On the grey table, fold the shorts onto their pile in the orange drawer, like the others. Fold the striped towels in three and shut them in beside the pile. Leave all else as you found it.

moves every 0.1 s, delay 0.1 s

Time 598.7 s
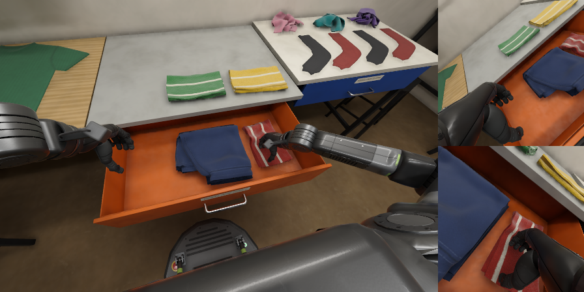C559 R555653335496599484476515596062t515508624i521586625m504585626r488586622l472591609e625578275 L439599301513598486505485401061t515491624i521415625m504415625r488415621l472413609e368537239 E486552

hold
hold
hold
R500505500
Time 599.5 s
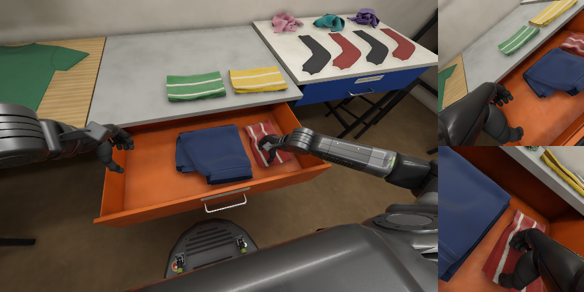C559 R556657335496599484476515596062t515508624i521586625m504585626r488586622l472591609e624580275 L439599301513598486505485401061t515491624i521415625m504415625r488415621l472413609e368537239 E486552

hold
Rm500501500
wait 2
R500500497
R501500494
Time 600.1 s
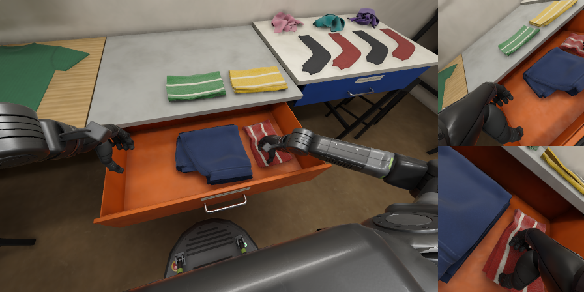C559 R556658335496599484476514596062t515509624i521585625m504585625r488586622l472591609e624581275 L439599301513598486505485401061t515491624i521415625m504415625r488415621l472413609e368537239 E486552

R502500492
R502500491
R502500491
R502500491i501499500
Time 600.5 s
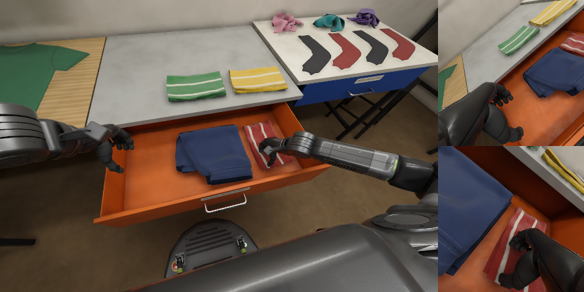C559 R556658332496599484476514596062t515509624i521586625m504586625r488586622l472591609e625580274 L440599301513598486505485401061t515491624i521415625m504415625r488415621l472413609e368537240 E486552

R502500492m501500500
R501500493
R501496496
R500490498
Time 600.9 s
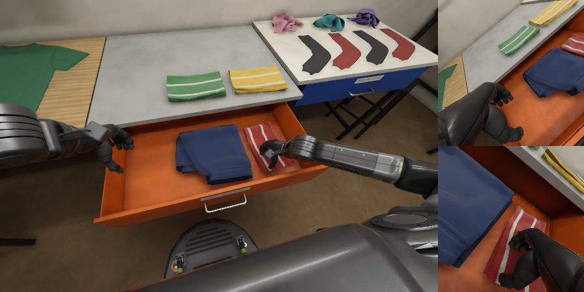C559 R557658329496599484476514596062t515509624i522585625m505586625r488586621l472591609e626578273 L439599301513598486505485401061t515491624i521415625m504415625r488415621l472413609e368537240 E486552

R500480500
R499472502i499500500m499500500
R499464503
R499462503
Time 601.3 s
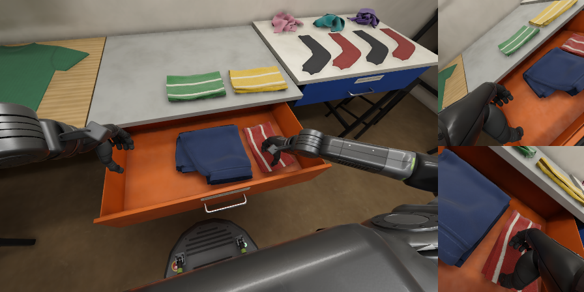C559 R557649330496599484476514596062t515509624i521585625m504586625r488586622l472591609e628574273 L439599301513598486505485401061t515491624i521415625m504415625r488415621l472413609e368537239 E486552

R499475502
R499490501
hold
hold
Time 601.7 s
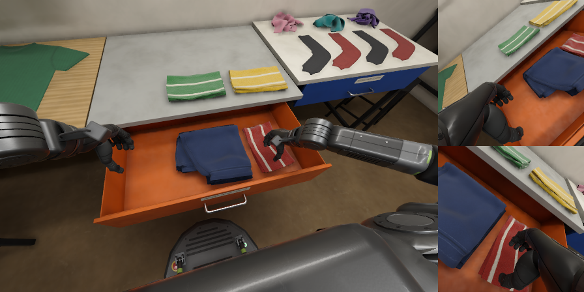C559 R557641330496599484476515596062t515509624i521585625m504586625r488586622l472591609e629569273 L439599301513598486505485401061t515491624i521415625m504415625r488415621l472413609e368537240 E486552

R497477504501498500500t500501500i500499500m500499500r500499500l501497500
R493455508502496500500
R490446510503495499500l500498500
R488452510502496499500l500499500
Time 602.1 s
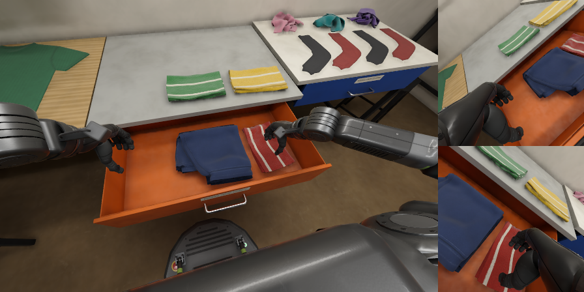C559 R555629333497599486473513595060t515509624i521584625m504585625r488585622l473588609e629566273 L439599301513598486505485401061t515491624i521415625m504415625r488415621l472413609e368537239 E486552

R486458511502496499500
R483464512502494499500
R480470513502490499500e486512522
R477474514502486500500
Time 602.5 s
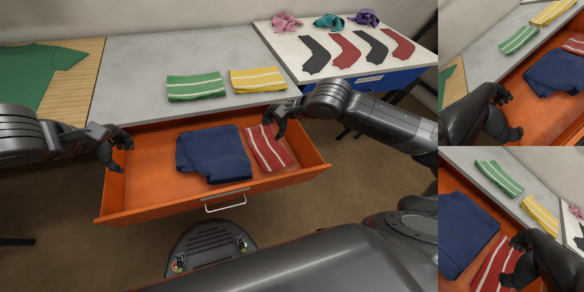C559 R549612338500599489466510593060t515509624i521584625m504585625r488585622l473587609e626568279 L439599301513598486505485401061t515491624i521415625m504415625r488415621l472413609e368537239 E486552

R472477514501483500500
R467479514501482500500
R463481515501482500500
R461483515501483500500
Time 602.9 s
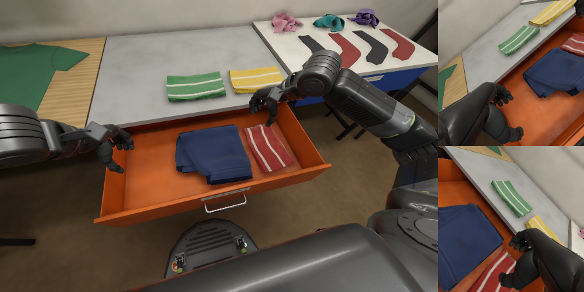C559 R537603344502600491444509582060t515509624i521584625m504585625r488585622l473587609e617574291 L439599301513598486505485401061t515491624i521415625m504415625r488415621l472413609e368537239 E486552

R459485514501483500500
R459487514502482501500
R462492513502482501500
R464495512501483500500
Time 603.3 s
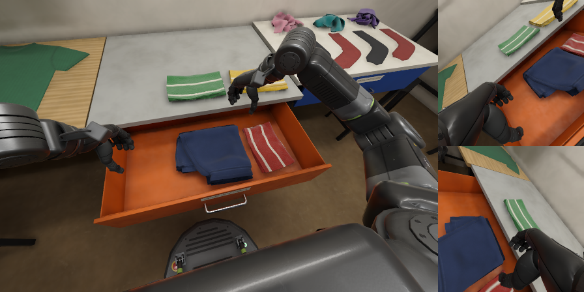C559 R520598351504600493425507566060t515509624i521584625m504585625r488585622l473587609e603578304 L440599301513598486505485401061t515491624i521415625m504415625r488415621l472413609e369537239 E486552

R466497512501483500500
R468498512501483501500
R468499512500483501500
R469500511500483500500
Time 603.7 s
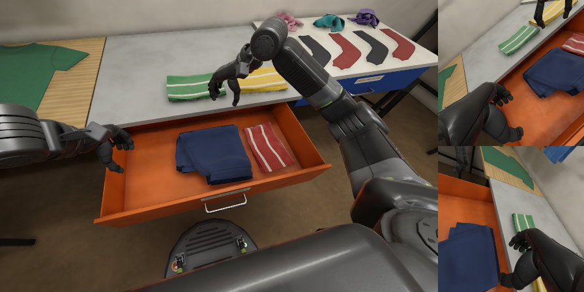C559 R506597356505600495411507545060t515509624i521584625m504585625r488585622l473587609e588579313 L440599301513598486505485401061t515491624i521415625m504415625r488415621l472413609e369537239 E486552

R469500511501483500500
R469500511501483501500
R470501510500483501500
R471502510500483501500
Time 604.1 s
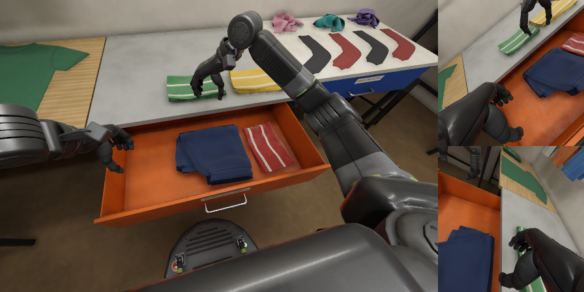C559 R493598361507600496403507521060t515509624i521584625m504585625r488585622l473587609e574577319 L440599300513598486505485401061t515491624i521415625m504415625r488415621l472413609e369537239 E486552

R471503510501482500500
R471503510501482500500
R471504510501482501500
R474505509500484501500
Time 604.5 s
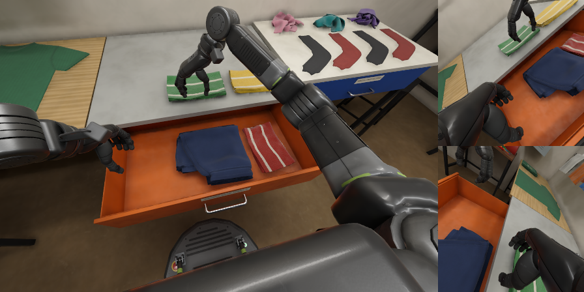C559 R480600366507600498400507495060t515509624i521584625m504585625r488585622l473587609e558574322 L440599300513598486505485401061t515491624i521415625m504415625r488415621l472413609e369537239 E486552

R484503505500490500500
hold
hold
hold
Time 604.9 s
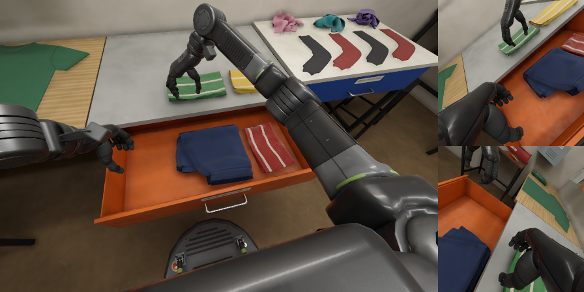C559 R475601368508600499402507483060t515509624i521584625m504585625r488585622l473587609e547570323 L440599300513598486505485401061t515491624i521415625m504415625r488415621l472413609e369537239 E486552

hold
hold
hold
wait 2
B504501500
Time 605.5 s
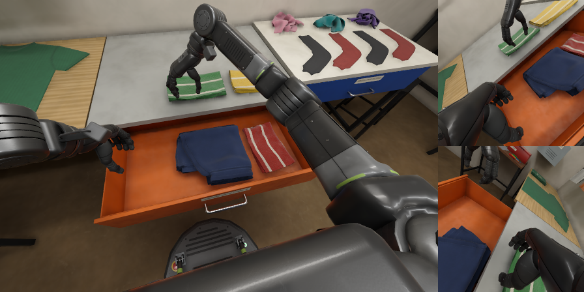C559 R475601368507600499402507483060t515509624i521584625m504585625r488585622l473587609e547570323 L440599300513598486505485401061t515491624i521415625m504415625r488415621l472413609e369537239 E486552

B514505500
B527511500
R499501503500500500500 B539516500
B547518499
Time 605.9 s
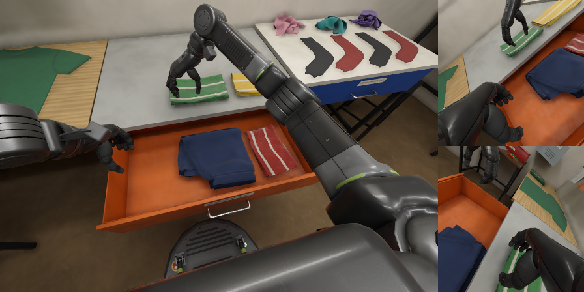C558 R474600369507600499402507483060t515509624i521584625m504585625r488585622l473587609e547570323 L439599301513598487505486401061t515491624i521415625m504415625r488415621l472413609e369537239 E486552

B549518499
R501499499 B545517500
B535514500
B521508500
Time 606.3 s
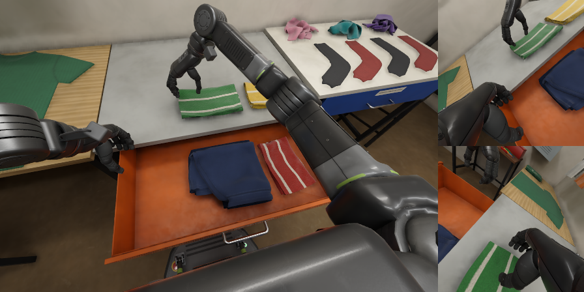C559 R475602367507600499402507483060t515509624i521584625m504585625r488585622l473587609e549570320 L440600300513598486504485401061t515491624i521415625m504415625r488415621l472413609e371537236 E486552

R504495495 B509503500
hold
hold
hold
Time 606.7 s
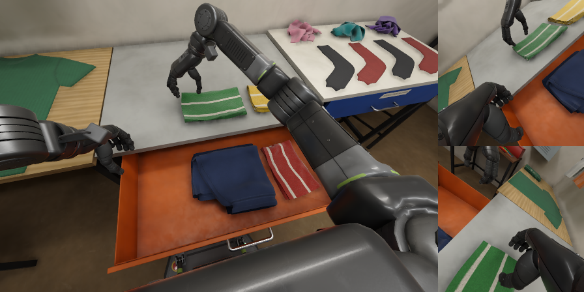C559 R475601367507600499402507483060t515509624i521584625m504585625r488585622l473587609e548570323 L440599300513598486505486401061t515491624i521415625m504415625r488415621l472413609e369537239 E486552

hold
hold
hold
hold
